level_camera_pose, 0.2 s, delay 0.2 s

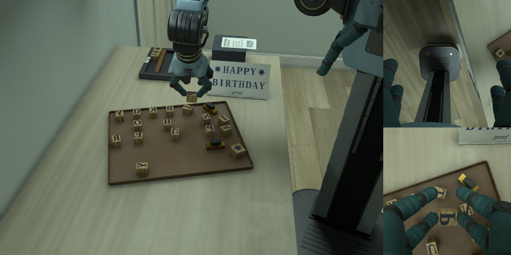R 6 523 845, 7 91 41, 99 -1 -15, 20, tips 19 -18 131, 19 18 131, -19 20 132, -19 -19 132. L 285 303 535, 0 100 0, -88 0 47, 112, tips 19 66 131, 19 -66 131, -19 -66 131, -19 66 131. Base. Camera 629, 0 61 79, 100 -1 0
R501631461507591541599499485020t500500500i500500500m500500500r500500500 L571576384500600500412500547112t500500500i500500500m500500500r500500500 B500500500

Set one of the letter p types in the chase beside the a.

R488631495505591542599500486021m500495498r500504498
